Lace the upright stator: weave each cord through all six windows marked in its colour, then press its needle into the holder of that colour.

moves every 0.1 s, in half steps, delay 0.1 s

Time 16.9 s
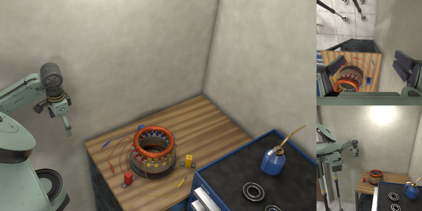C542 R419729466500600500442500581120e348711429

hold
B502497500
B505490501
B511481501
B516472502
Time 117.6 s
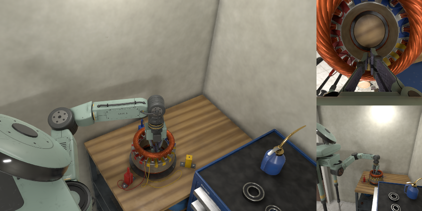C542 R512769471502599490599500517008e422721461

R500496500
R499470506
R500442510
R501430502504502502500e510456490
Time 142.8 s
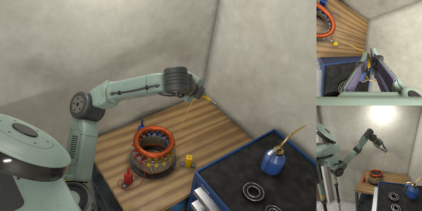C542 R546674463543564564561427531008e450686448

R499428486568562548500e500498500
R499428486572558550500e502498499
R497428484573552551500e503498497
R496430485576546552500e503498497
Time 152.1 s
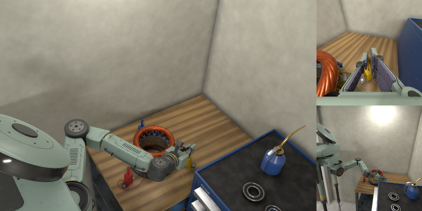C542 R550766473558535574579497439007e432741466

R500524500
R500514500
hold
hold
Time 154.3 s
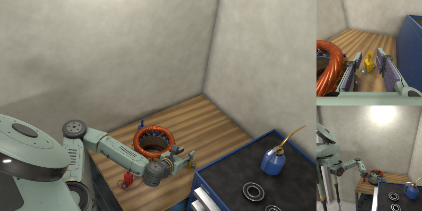C542 R544762466556542571579497439041e430735465

R499376496471500524500
R502392499475502520500
R502420499480502516500
R503456500
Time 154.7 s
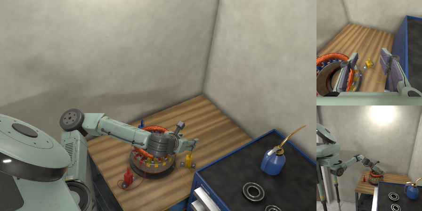C542 R543738465548563561580497440060e435721464

R501484502
R501500502500498500500
hold
hold
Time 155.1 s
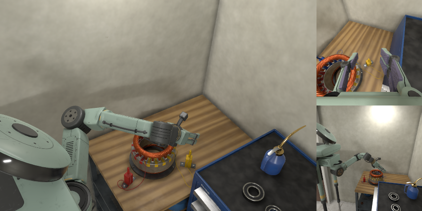C542 R543735465546566559580498440060e436720464

hold
hold
hold
hold
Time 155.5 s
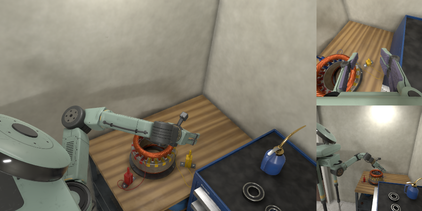C542 R543735465546566559580498440060e436720464

hold
hold
hold
hold
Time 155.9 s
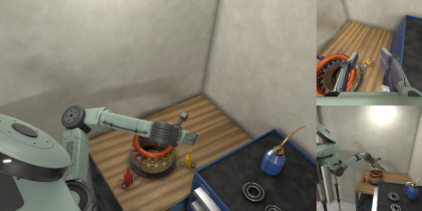C542 R543735465546566559580498440060e436720464

done
